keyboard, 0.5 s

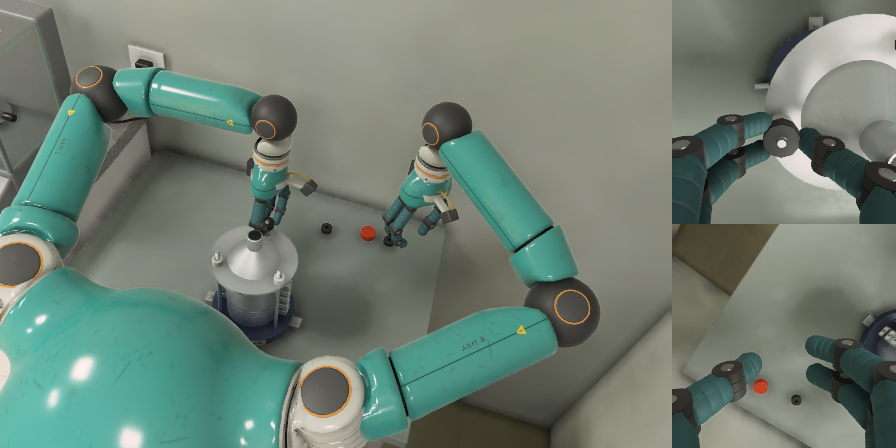R 224 736 657, 0 100 0, -90 0 -44, 31, tips 0 -25 145, 12 23 146, -12 24 147. L -31 796 707, -1 100 -4, -37 -4 -93, 17, tips 0 17 146, 12 -16 146, -12 -16 146. Base. Camera 999, 9 74 67, 99 -12 0

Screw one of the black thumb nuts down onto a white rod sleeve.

R> x1 L> a1 w1 e56 l2 x15
